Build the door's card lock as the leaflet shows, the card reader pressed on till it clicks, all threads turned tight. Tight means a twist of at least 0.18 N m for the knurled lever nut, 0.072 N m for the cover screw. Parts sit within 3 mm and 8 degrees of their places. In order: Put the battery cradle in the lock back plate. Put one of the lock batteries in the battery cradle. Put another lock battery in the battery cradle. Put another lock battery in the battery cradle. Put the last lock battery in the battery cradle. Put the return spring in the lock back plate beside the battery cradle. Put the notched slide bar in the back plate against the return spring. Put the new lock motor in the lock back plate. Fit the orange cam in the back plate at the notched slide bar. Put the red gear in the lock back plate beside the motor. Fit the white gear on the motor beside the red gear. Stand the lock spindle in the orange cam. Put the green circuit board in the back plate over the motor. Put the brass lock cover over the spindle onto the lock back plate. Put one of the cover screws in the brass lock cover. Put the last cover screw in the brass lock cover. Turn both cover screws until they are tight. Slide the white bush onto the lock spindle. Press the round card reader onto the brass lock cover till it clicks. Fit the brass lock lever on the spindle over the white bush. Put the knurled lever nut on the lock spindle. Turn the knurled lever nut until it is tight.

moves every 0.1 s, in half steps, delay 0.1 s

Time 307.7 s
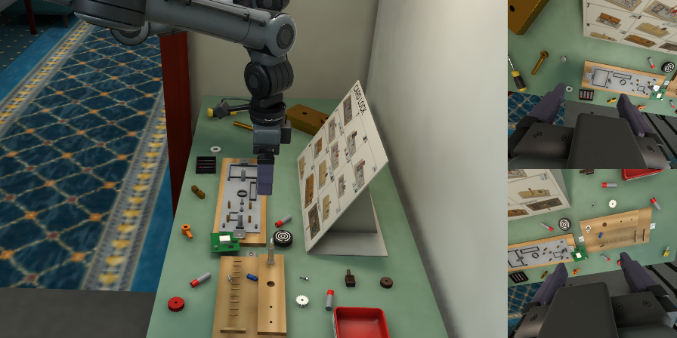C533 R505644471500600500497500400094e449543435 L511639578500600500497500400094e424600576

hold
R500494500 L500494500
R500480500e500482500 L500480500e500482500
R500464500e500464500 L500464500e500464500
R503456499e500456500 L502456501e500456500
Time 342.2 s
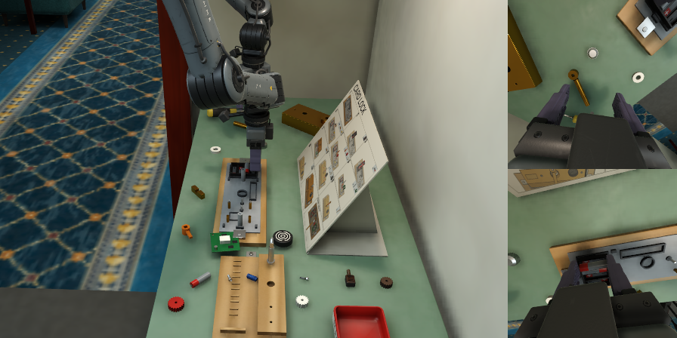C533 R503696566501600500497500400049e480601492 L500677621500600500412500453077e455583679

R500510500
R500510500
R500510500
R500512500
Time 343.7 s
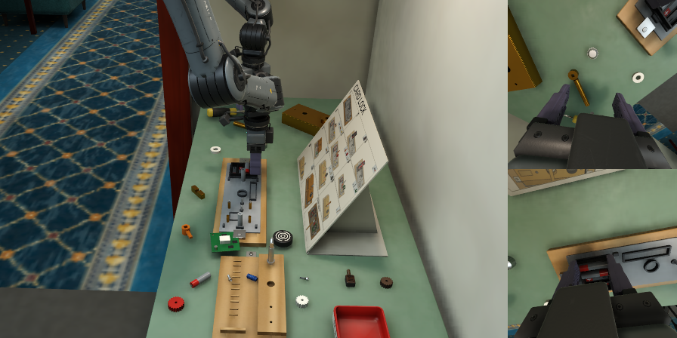C533 R503699566500600500497500400057e481601494 L500677621500600500412500453077e455583679

hold
hold
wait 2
R498476499500500500513e500500491
R496454491500502500500e491502478
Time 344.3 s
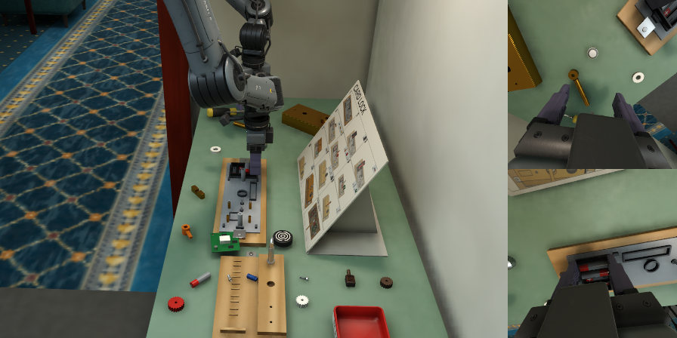C533 R503699566500600500497500400052e481601494 L500677621500600500412500453077e455583679

R488452462500506500500e473502451
R477460430500512500500e460500428
R470476409500514500500e458494414
R472490401500516500500e461486409
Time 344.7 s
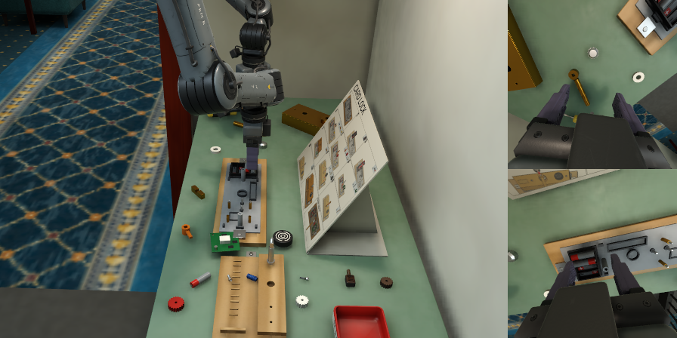C533 R499688556501600500491500400065e473601478 L500677621500600500412500453077e455583679

R473498397500516500500e466476407
R476502396500516500500e471468410
R480502396500516500500e474462413
R482500397499516502500e477458417
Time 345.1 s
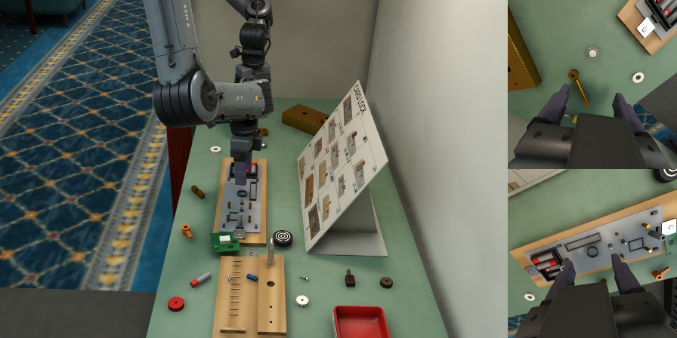C533 R494688536501600500480500402065e468597463 L500677621500600500412500453077e455583679

R488500395500516500500
R490502394500518500500
R492502395500518500500
R497500398500516500500
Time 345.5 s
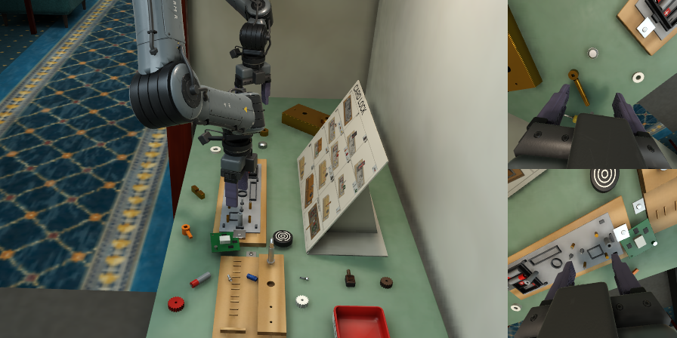C533 R490688513500600500468500405065e462586445 L500677621500600500412500453077e455583679

R503500396500516500500e490444444
R505502395500518500500
R508506394500518500500
R512508396500516500500
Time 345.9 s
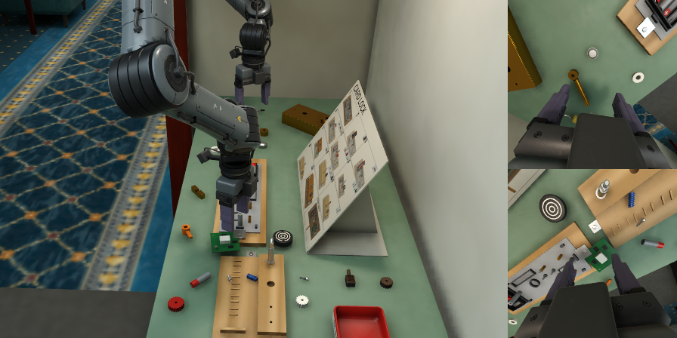C533 R490688490501600500456500410065e459574433 L500677621500600500412500453077e455583680

R518506397500516500500
R520506398500518500500
R522506397500518500500
R527506397500516500500
